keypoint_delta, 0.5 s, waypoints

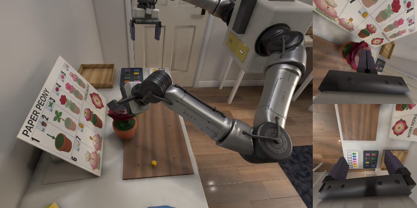R -35 285 722, -2 98 -20, -95 -8 -30, 94. L -104 413 432, -67 70 26, -33 -59 74, 0. Camera 1441, 3 68 73, 100 -4 0

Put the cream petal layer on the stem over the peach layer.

R500500500 L498508498501499504501499504
